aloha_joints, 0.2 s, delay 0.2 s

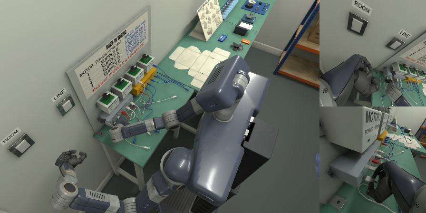R joints -35 48 -18 36 -33 -94 143, 579 6 81, 46 -3 -89, 5 -100 5, 5, tips 20 32 107, 18 59 108, 7 46 62, -10 43 56, -22 42 51. L joints 57 46 -20 92 73 -100 41, 496 315 371, 8 -87 -48, -94 -23 26, 11, tips 17 -28 106, 17 -66 108, 7 -43 74, -10 -40 66, -21 -39 60. Torso joints 667. Base. Camera 30 464 1216, 28 -51 -81, -86 -51 2
[0.997, 0.802, -0.349, 1.611, 1.283, -1.742, 0.722, 0.12, 0.017, -0.028, 0.106, 0.017, -0.066, 0.108, 0.007, -0.043, 0.074, -0.010, -0.040, 0.066, -0.021, -0.039, 0.060, -0.607, 0.835, -0.320, 0.631, -0.568, -1.647, 2.493, 0.06, 0.020, 0.032, 0.107, 0.018, 0.059, 0.108, 0.007, 0.046, 0.062, -0.010, 0.043, 0.056, -0.022, 0.042, 0.051, 0.667, 0.000, 0.000, 0.000]

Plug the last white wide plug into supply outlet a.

[0.996, 0.803, -0.349, 1.609, 1.282, -1.741, 0.721, 0.12, 0.017, -0.028, 0.106, 0.017, -0.066, 0.108, 0.007, -0.043, 0.074, -0.010, -0.040, 0.066, -0.021, -0.039, 0.060, -0.608, 0.852, -0.317, 0.600, -0.565, -1.632, 2.497, 0.00, 0.019, 0.040, 0.103, 0.020, 0.051, 0.103, 0.007, 0.046, 0.062, -0.011, 0.043, 0.056, -0.022, 0.042, 0.051, 0.667, 0.000, 0.000, 0.000]
